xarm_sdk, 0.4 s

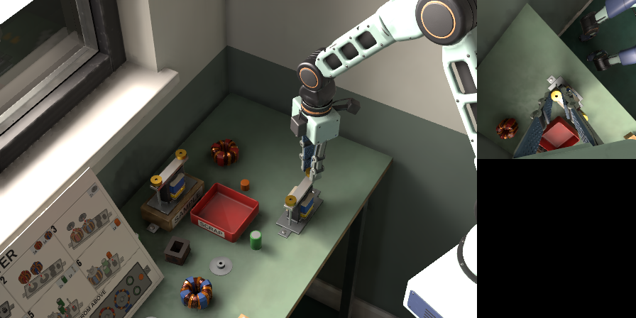R 477 60 870, 0 1 -100, -99 17 0, 22. Camera -369 867 2120, 56 -40 -72, -61 -80 -3
arm.set_servo_cartesian([477.1, 59.8, 869.6, -179.8, 0.6, -99.5])
arm.set_gripper_position(139)

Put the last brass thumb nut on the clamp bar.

arm.set_servo_cartesian([476.7, 60.5, 867.5, -179.8, 0.6, -110.5])
arm.set_gripper_position(84)
